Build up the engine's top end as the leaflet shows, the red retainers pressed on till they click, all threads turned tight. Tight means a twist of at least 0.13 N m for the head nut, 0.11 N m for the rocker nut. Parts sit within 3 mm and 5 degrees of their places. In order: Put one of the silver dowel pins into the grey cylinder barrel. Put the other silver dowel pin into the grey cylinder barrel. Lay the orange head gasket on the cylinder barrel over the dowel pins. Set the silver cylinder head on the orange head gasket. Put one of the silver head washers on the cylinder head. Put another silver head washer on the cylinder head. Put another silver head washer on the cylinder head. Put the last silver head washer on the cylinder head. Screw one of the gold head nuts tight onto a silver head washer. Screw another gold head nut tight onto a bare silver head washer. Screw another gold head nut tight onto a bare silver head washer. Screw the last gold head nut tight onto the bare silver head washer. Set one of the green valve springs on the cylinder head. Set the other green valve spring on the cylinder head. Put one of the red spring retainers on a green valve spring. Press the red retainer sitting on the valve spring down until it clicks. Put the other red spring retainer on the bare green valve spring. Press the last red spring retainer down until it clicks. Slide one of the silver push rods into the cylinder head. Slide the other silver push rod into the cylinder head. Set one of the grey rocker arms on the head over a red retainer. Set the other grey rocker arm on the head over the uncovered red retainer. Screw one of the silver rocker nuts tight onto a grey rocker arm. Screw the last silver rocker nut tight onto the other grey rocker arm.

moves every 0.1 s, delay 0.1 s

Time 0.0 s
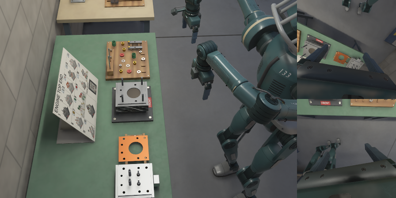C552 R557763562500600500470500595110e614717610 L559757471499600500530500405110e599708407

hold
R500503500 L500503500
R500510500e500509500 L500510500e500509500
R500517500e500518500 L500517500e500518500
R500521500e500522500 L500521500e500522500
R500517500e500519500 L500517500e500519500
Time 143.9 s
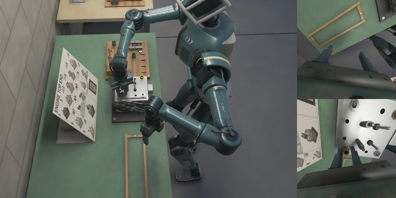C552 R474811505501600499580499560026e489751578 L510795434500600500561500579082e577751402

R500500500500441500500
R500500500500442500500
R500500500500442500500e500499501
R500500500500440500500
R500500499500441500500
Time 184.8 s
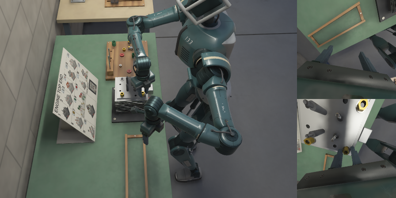C552 R500811507501600500571499571026e490762581 L510795434500600500561500579082e577751402

R500500500500445500500
R500500500500443500500
R500500500500442500500
R500500500500443499500e498490502
R500500500500443500500
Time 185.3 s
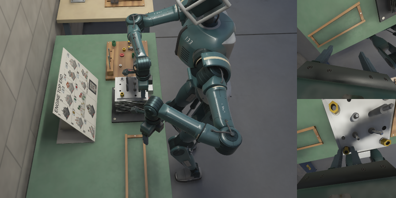C552 R500811507501600499475501597026e489759581 L510795434500600500561500579082e577751402

R499500500500444500500
R500500500500443500500
R500500500500444500500
R500500500500443500500
R499500500500443500500
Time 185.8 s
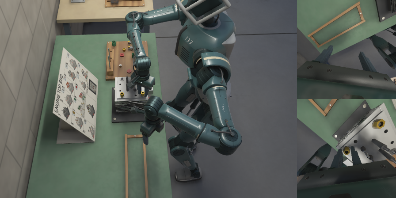C552 R500811507501600499404501527026e489756581 L510795434500600500561500579082e577751402

R500500500500443500500
R500500500500444500500e499492501
R500500500500444500500
R500499500500443500500
R500500500500443500500
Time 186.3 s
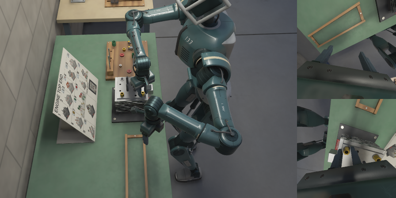C552 R500811507501600499428501430026e488754581 L510795434500600500561500579082e577751402

R500500500500443500500
R500500500500447500492
R500500500500467500500
R500500500500488500500
hold
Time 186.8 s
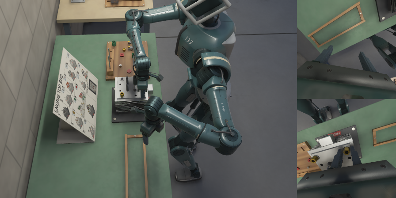C552 R500811507501600500502500400026e488753581 L510795434500600500561500579082e577751402

hold
R500500500500500500492
hold
hold
R500500500500504500500
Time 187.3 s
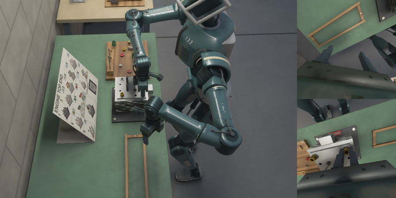C552 R500811507501600500502499400016e488753581 L510795434500600500561500579082e577751402

R500500500500522500493
R500500500500542500500e500498499
R500500500500552500500
R500500501500554500500
R500500501500555500500
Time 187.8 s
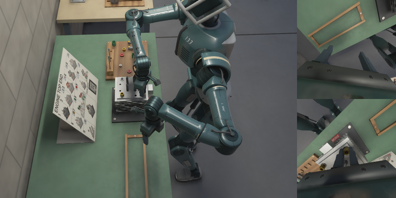C552 R500811507501600499444500417016e488754581 L510795434500600500561500579082e577751402

R500500501500554500500
R500500501500555500500
R500500501500555500500e500502501
R501500501500554500500
R501500501500553500500
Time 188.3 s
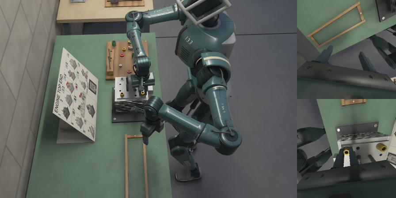C552 R500811507501600499400501503016e489756581 L510795434500600500561500579082e577751402

R501500501500554500500
R501500501500554500500e501504499
R501500501500555499500
R501500501500555499500
R501500501500554499500e500503501
